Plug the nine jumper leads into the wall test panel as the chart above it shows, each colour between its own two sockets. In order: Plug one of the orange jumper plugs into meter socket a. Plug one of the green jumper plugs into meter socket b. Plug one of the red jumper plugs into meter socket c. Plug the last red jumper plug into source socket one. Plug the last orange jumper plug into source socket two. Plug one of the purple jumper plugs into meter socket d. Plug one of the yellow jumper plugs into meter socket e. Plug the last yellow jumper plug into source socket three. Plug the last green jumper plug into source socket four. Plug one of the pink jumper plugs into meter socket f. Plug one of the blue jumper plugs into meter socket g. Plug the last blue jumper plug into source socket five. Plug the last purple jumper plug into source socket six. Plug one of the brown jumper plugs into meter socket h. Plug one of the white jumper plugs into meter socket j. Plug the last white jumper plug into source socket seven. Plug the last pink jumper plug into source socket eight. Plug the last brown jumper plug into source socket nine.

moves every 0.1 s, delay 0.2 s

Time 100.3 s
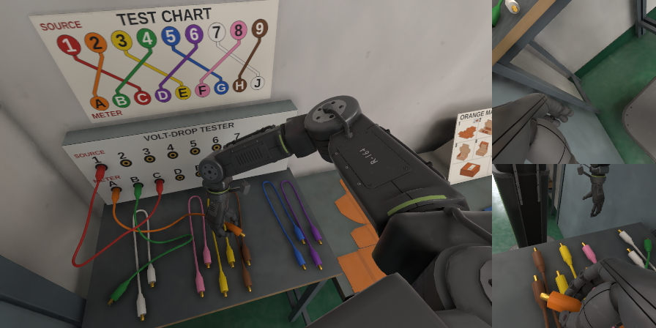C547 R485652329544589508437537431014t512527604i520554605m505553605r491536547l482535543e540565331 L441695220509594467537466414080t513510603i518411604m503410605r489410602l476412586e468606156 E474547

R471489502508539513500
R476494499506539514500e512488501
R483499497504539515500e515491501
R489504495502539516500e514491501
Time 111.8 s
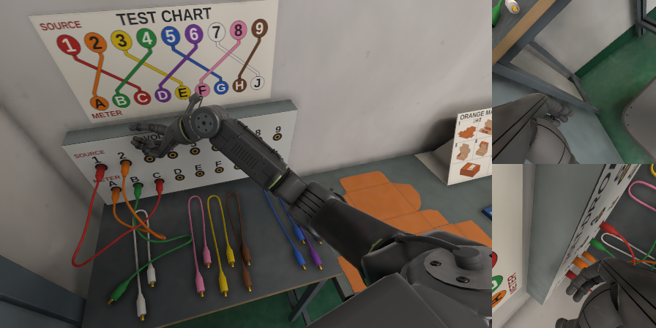C547 R433588358402482490481597515029t513518604i520560605m505560605r492534555l482533550e536599316 L441695220509594466537466414080t513510603i518411604m503410605r489410602l476412586e468606156 E474547

R542491488532465501500e537472518
R546510485532465502500e543479511
R549525482532465504500e545486504
R552540479532466505500e546495497
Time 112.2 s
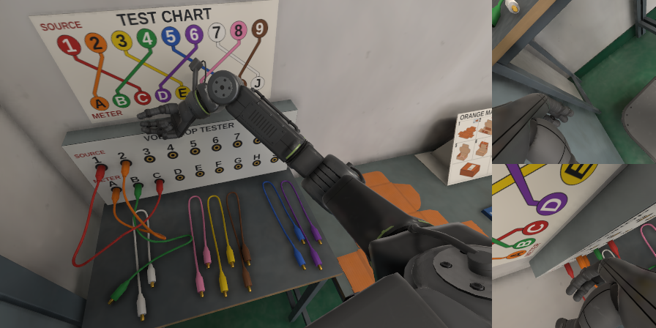C547 R445581354412494452473588538029t513518604i520560605m505560605r492534555l482533550e546591322 L441696220509594467537466414080t513510603i518411604m503410605r489410602l476412586e468606156 E474547

R554549477531466506500e545498493
R556555475531466507500e543501490
R557557475531466508500e541500488
R558558475530466509500e538501487
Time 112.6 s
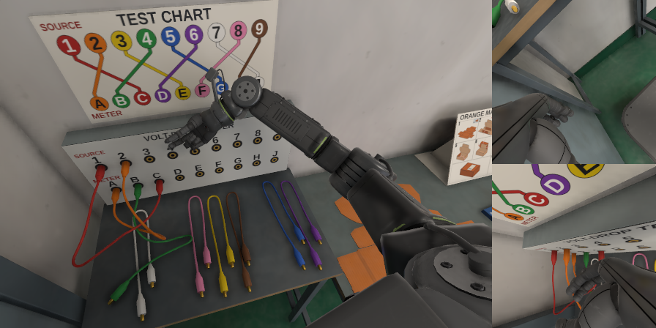C547 R461593347434511425453571552029t513518604i520560605m505560605r492534555l482533550e560589320 L440696220509594467537466414080t513510603i518411604m503410605r489410602l476412586e467606156 E474547

R559557476530466509500e536499487
R560556476530466510500e534498486
R560555476530466510500e533496486
R561555476529466511500e531497485
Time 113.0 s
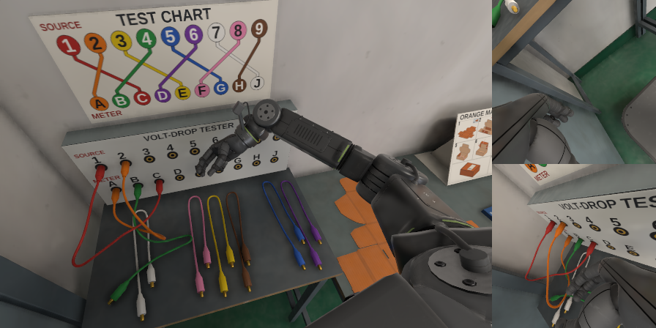C547 R479611339461533414429548551029t513518604i520560605m505560605r492534555l482533550e572589316 L440695220509594467537466414080t513510603i518411604m503410605r489410602l476412586e467606156 E474547

R561555477529466511500e530494486
R562553478528465512500e528494486
R562550479528465512500
R562547481527464512500
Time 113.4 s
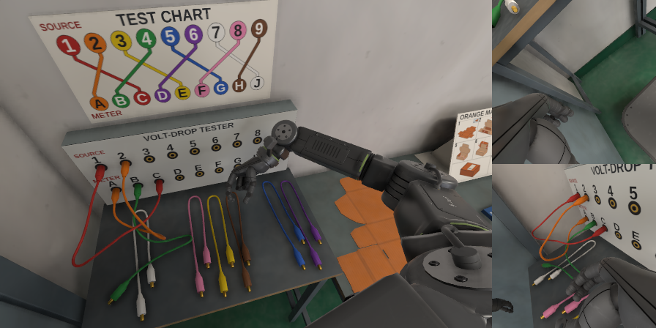C547 R498629333486556418409525533029t513518604i520560605m505560605r492534555l482533550e582588312 L440695220509594467537466414080t513510603i518411604m503410605r489410602l476412586e467606156 E474547

R562544483527464512500
R562540485526464512500e523489487
R563537487524465512500e523486488
R564533491517474509500
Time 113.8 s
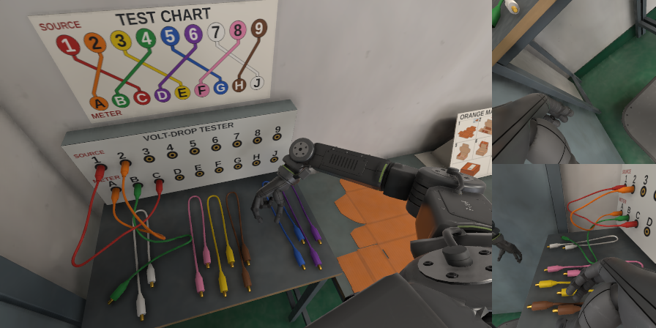C547 R518645328504577436400507502029t513518604i520560605m505560605r492534555l482533550e589587307 L440695220509594467537466414080t513510603i518411604m503410605r489410602l476412586e467606156 E474547

R563530494510484505500
R556525497505492502500
R546518498
R531511499
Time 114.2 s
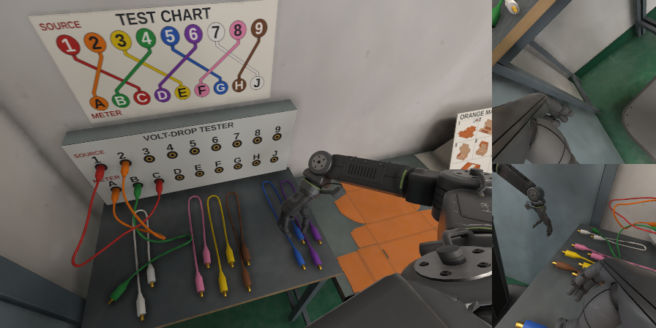C547 R538656326511588453403500476029t513518604i520560605m505560605r492534555l482533550e595583303 L440695220509594467537466414080t513510603i518411604m503410605r489410602l476412586e467606156 E474547

hold
hold
hold
hold
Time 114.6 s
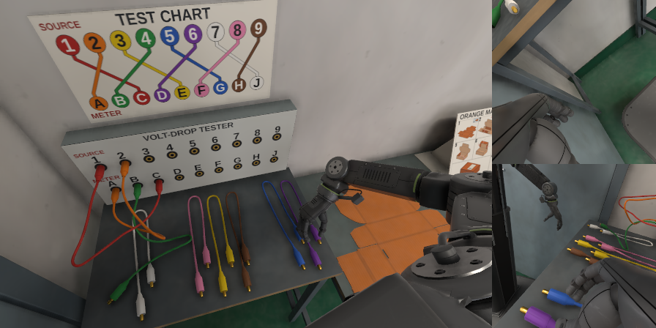C547 R548659326512588455403500474029t513518604i520560605m505560605r492534555l482533550e597582302 L440695220509594467537466414080t513510603i518411604m503410605r489410602l476412586e467606156 E474547

hold
hold
hold
R498500499
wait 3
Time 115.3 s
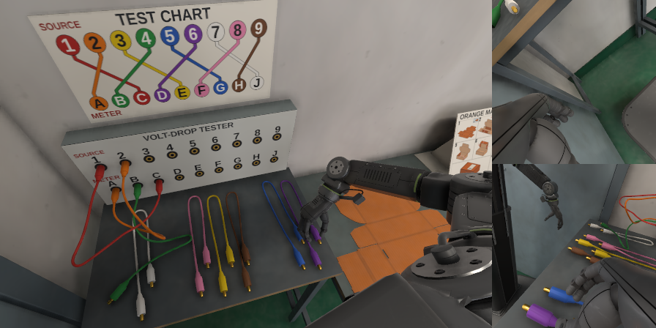C547 R548660326512588455403500474029t513518604i520560605m505560605r492534555l482533550e597582302 L440695220509594467537466414080t513510603i518411604m503410605r489410602l476412586e467606156 E474547

R499507495
R500516490500501500500
R502525485
R503530483
R503529483
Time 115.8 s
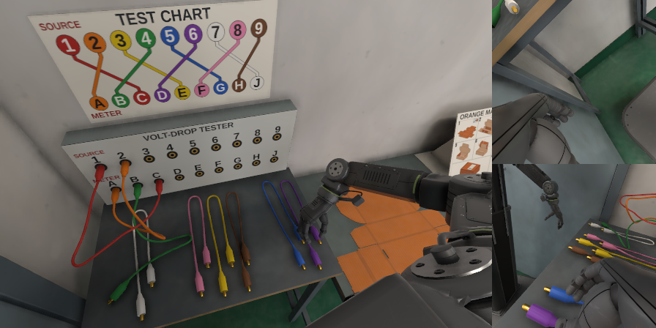C547 R548662324512588455403500475029t513518604i520560605m505560605r492534555l482533550e597584301 L440695220509594467537466414080t513510603i518411604m503410605r489410602l476412586e467606156 E474547

R502526484
R502521488
R501516491
R501510494501500500500
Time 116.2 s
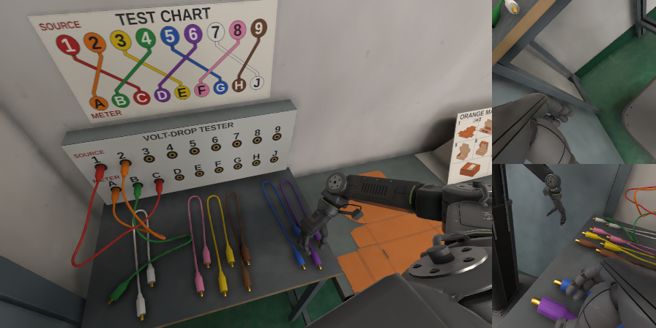C547 R549671319511588454403500475029t513518604i520560605m505560605r492534555l482533550e596588299 L440695220509594467537466414080t513510603i518411604m503410605r489410602l476412586e467606156 E474547

hold
R500502498
hold
hold
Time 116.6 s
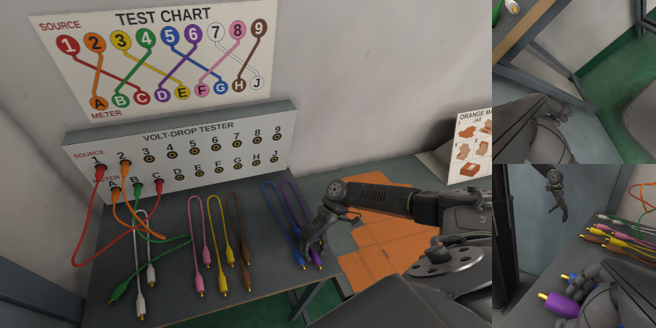C547 R549675318511589455403500475029t513518604i520560605m505560605r492534555l482533550e595589299 L440695220509594467537466414080t513510603i518411604m503410605r489410602l476412586e467606156 E474547

Rt500505500i500495500m500495500
Rt500510500i500489500m500490500
Rt500505500i500496500m500497500
Rt500505499i500498499m500498499r500500499l500500499
Rt501510497i499497498m499497498r500500497l500500498
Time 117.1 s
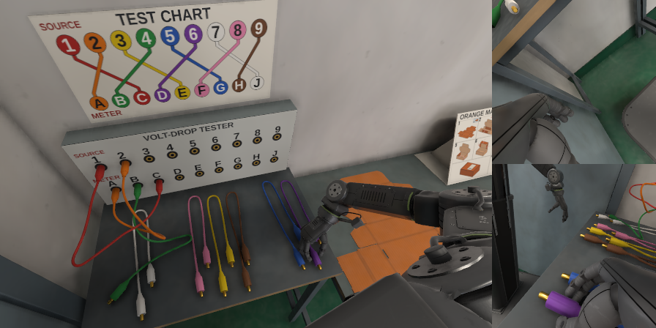C547 R549675318511589455403500475018t513523604i520554606m506554605r492534555l482533550e596589299 L440695220509594467537466414080t513510603i518411604m503410605r489410602l476412586e467606156 E474547

Rl501500498
R499499499i500495499m500496499l501500498
Ri500495499r500500498l501500498
Rm500496499r500500498
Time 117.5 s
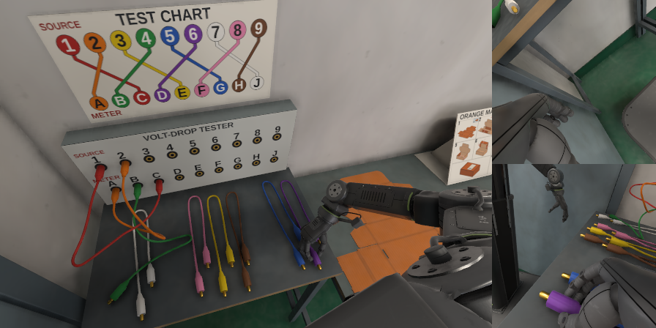C547 R549675318511589455403500475016t513525604i519554605m505554604r492534553l482533548e595589299 L440695220509594467537466414080t513510603i518411604m503410605r489410602l476412586e467606156 E474547

Rm500495499r500500498l500500498
R500498499
R500497499r500500498l500500498
R499493499
R499488500
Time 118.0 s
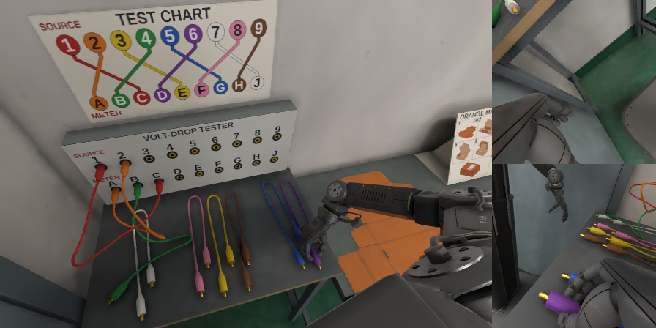C547 R549675318511589455403500475016t513525604i520553605m506554605r492534551l482533546e596589299 L440695220509594467537466414080t513510603i518411604m503410605r489410602l476412586e467606156 E474547

R499482500r500501498l500501498
R499476500
R499477499
R499483499
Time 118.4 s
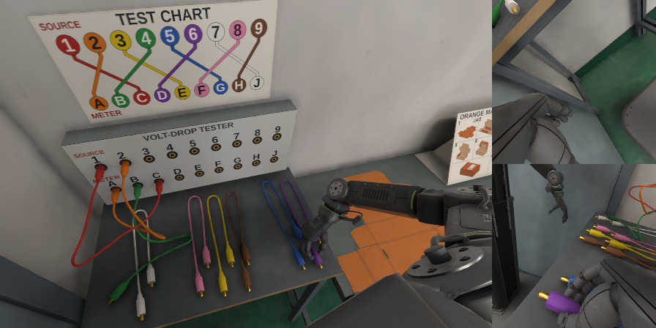C547 R549671318511589455403500475016t513525604i520553605m506554605r492534548l482534544e598586299 L440695220509594466537466414080t513510603i518411604m503410605r489410602l476412586e467606156 E474547

Rr499501499l500501500
hold
hold
hold
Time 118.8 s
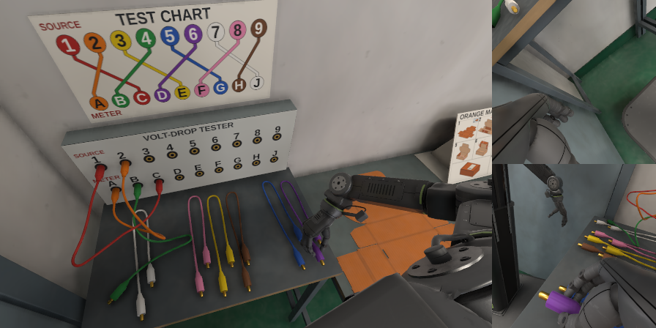C547 R549666318511589455403500475016t513525604i520553605m506554605r492535547l482535543e599583299 L440695220509594467537466414080t513510603i518411604m503410605r489410602l476412586e467606156 E474547

R494496506497505499500t501511497i499495498m499494497r500501500
R487491513493511498500t501516495i499492498m499492496
R479485522488519496500t502517495e488504510
R473479528484524495500m500492497
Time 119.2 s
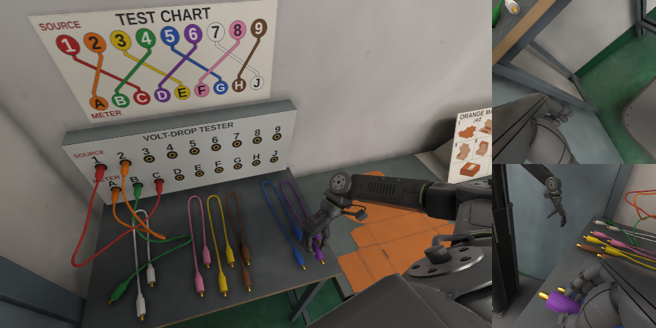C547 R548665319510587452402500479015t513525604i520553605m505553604r491536547l482535543e598584299 L440695220509594467537466414080t513510603i518411604m503410605r489410602l476412586e467606156 E474547

R469474532481529493500t502517494i499492497
R466471532479531493500
R465468531477532493500
R465466528476532493500t502519493i498491497m499490496
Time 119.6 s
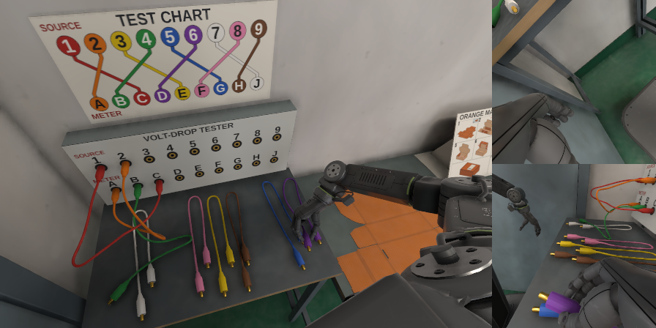C547 R539658328500577436400505506015t513526604i520552605m506553605r491536547l482535543e594586303 L440696220509594466537466414080t513510603i518411604m503410605r489410602l476412586e467606156 E474547

R465464525475532493500t502522492i498489497m499489495
R465462522474531493500t503524490i498488496m499488494
R466460519474531493500
R466458516473530493500
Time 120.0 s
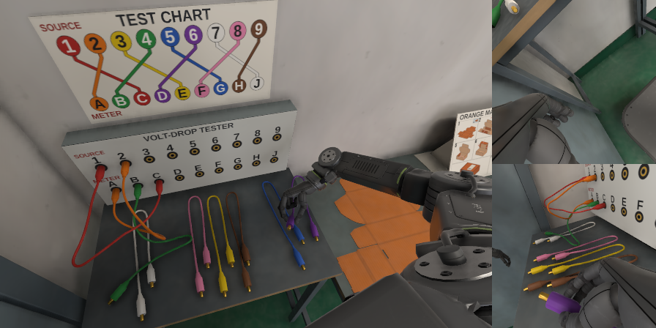C547 R528647336481558421408518536014t512526604i520552605m505553605r491536547l482535543e591586306 L440696220509594466537466414080t513510603i518411604m503410605r489410602l476412586e467606156 E474547

R466459513473530493500
R464461510472530494500
R463465507472530494500
R462469504471529494500e504488503
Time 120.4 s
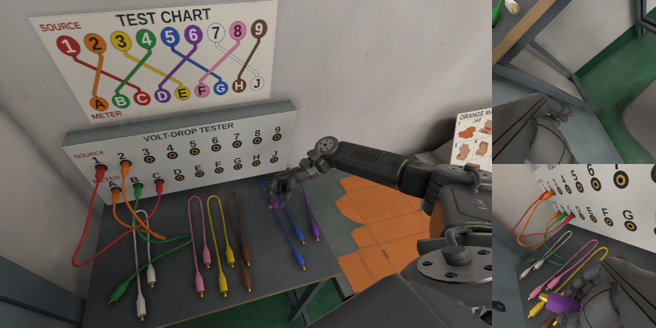C547 R517634340458537417425538555014t512526604i520552605m505553604r491536547l482535543e591583307 L440696220509594466537466414080t513510603i518411604m503410605r489410602l476412586e467606156 E474547

R461474501471529494500
R459480499471529493500
R457487496471529493500
R456492493471529494500
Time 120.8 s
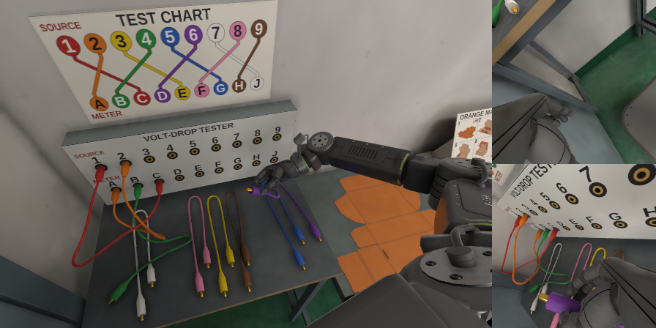C547 R504625342436516425447560559014t512526604i520552605m505553604r491536547l482535543e592580308 L440696220509594466537466414080t513510603i518411604m503410605r489410602l476412586e467606156 E474547

R454498490471529494500
R453503489471529494500
R451509489471529494500
R451513491472530494500
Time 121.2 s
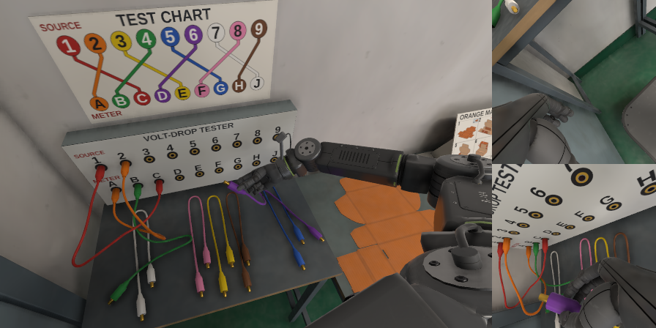C547 R490623341416501445469581550014t512526604i520552605m505553604r491536547l482535543e591580309 L440696220509594466537466414080t513510603i518411604m503410605r489410602l476412586e467606156 E474547

R451518494473531495500e471494524
R452522497474531495500e460484533
R457523498477527497500e452473538
R464522500481522498500
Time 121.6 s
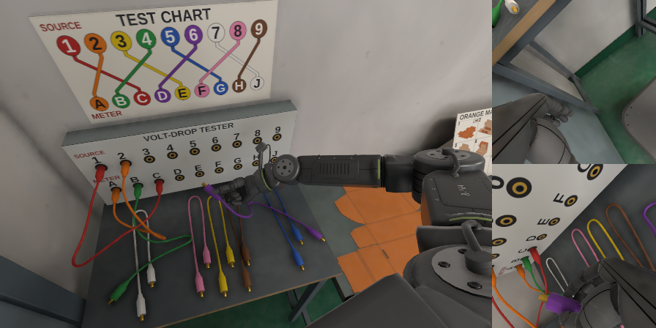C547 R474628340403495475487594531014t512526604i520552605m505553604r491536547l482535543e583579316 L440696220509594466537466414080t513510603i518411604m503410605r489410602l476412586e467606156 E474547

R473520503484519499500
R477521508485519498500
R475527515484524498500e436480521
R470532519482528499500
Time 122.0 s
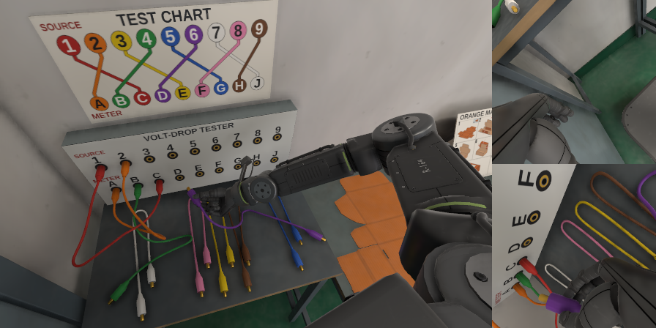C547 R464635340400493499493599514014t512526604i520552605m505553604r491536547l482535543e566568327 L440696220509594466537466414080t513510603i518411604m503410605r489410602l476412586e468606156 E474547

R467533523482528500500
R468532526484525501500
R473527528489517501500
R479521526
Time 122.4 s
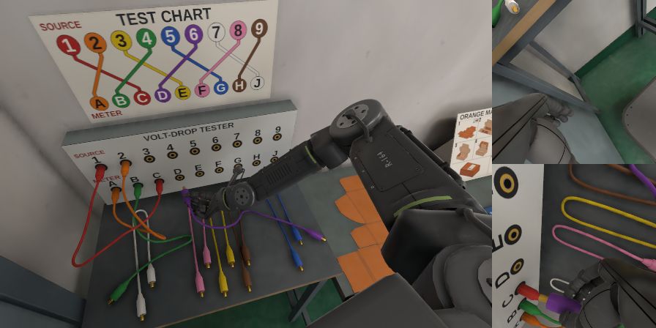C547 R454644348404495527494600497014t512526604i520552605m505553604r491536547l482535543e549570330 L440695220509594466537466414080t513510603i518411604m503410605r489410602l476412586e468606156 E474547

R488513518
hold
R499503503
Rt504519493i498490497m500491497
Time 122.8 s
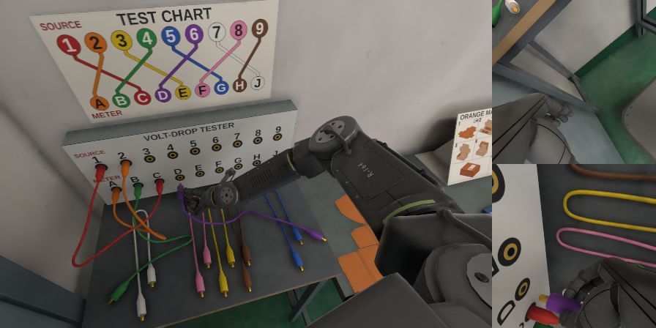C547 R449649355406496535493599493014t512526604i520552605m505553604r491536547l482535543e543577328 L441695220509594466537466414080t513510603i518411604m503410605r489410602l476412586e468606156 E474547

Rt504516494i498492497m500492497
hold
Rt502517494i498491497
hold
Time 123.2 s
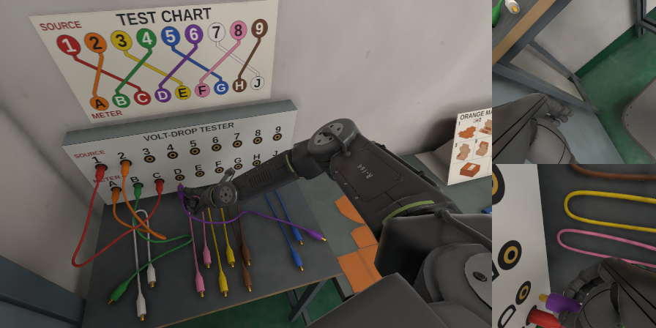C547 R449650356406496535493599493014t514526604i520553605m506553604r491536547l482535543e543577328 L441695220509594466537466414080t513510603i518411604m503410605r489410602l476412586e468606156 E474547

R501500499
hold
hold
R501499499
hold
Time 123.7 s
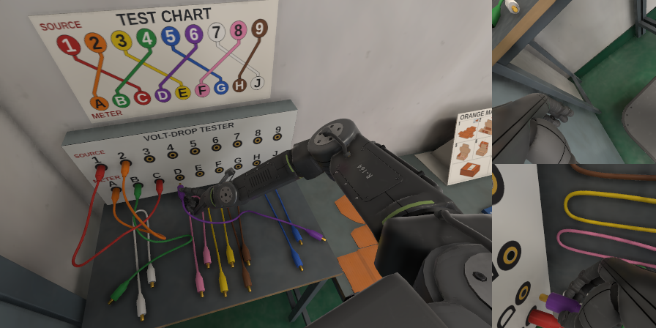C547 R449650356406496535493599493014t514526604i519553605m506553604r491536547l482535543e543577328 L440695220509594466537466414080t513510603i518411604m503410605r489410602l476412586e468606156 E474547

hold
R500499501502501500500
R499499503504502501500
R499499505506503501500
R499499505506503502500
hold
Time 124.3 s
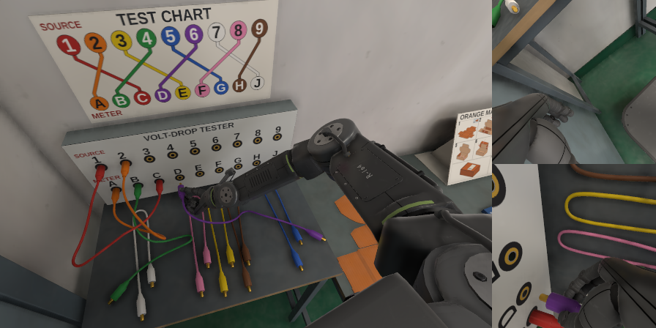C547 R449650356407495536493600495014t514526604i519553605m506553604r491536547l482535543e543577328 L440695220509594466537466414080t513510603i518411604m503410605r489410602l476412586e468606156 E474547

hold
hold
hold
R499500503t501517494i499491497
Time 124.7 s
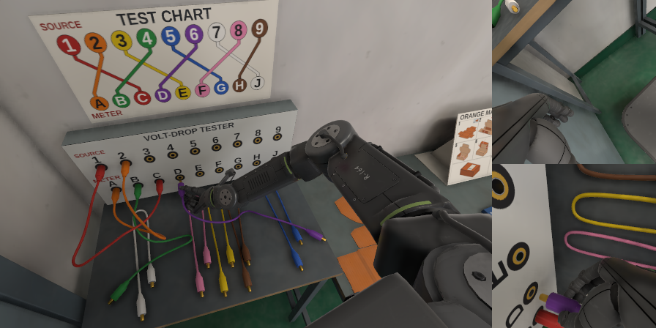C547 R449650358408492537491600499014t514526604i519553605m506553604r491536547l482535543e542578328 L441695220509594467537466414080t513510603i518411604m503410605r489410602l476412586e468606156 E474547

R497500506501500500500
R497500508
R498500508
R498499507
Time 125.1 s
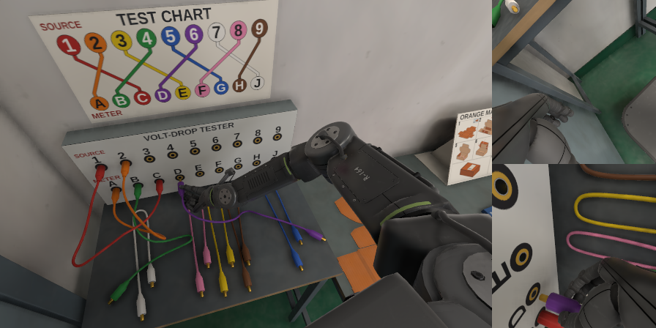C547 R448650359408492537491600500014t513526604i520553605m506553604r491536547l482535543e542579327 L440695220509594466537466414080t513510603i518411604m503410605r489410602l476412586e468606156 E474547

R498499507
R498499506
R499500507
hold
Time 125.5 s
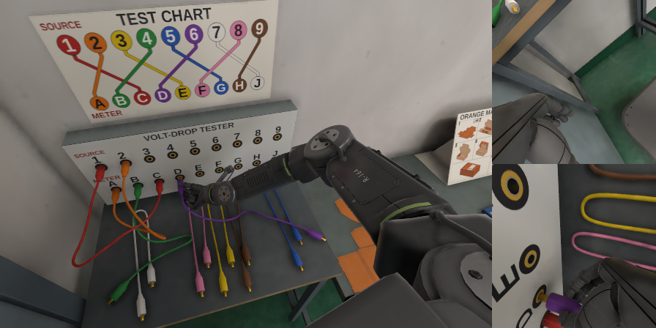C547 R448650362408492537491600500014t513526604i520553605m506553604r491536547l482535543e542580327 L440695220509594467537466414080t513510603i518411604m503410605r489410602l476412586e468606156 E474547

R500499503
Rt502519493i499490497m499491497
Rt502522491i498489496m499490496
Rt503524490i498488495m499489495
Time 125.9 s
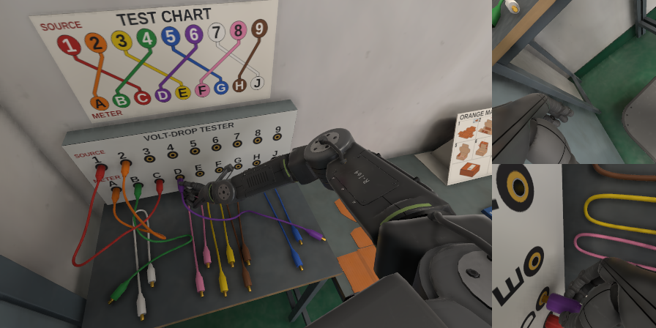C547 R447650363408492537491600500014t512526604i520553605m506553604r491536547l482535543e542582327 L440695220509594467537466414080t513510603i518411604m503410605r489410602l476412586e467606157 E474547

hold
Rt504528487i499486494m499487494
R498498504t506534481i498482492m499483492
R497498508t506535481
R496497512t506536480i497481492m500481491
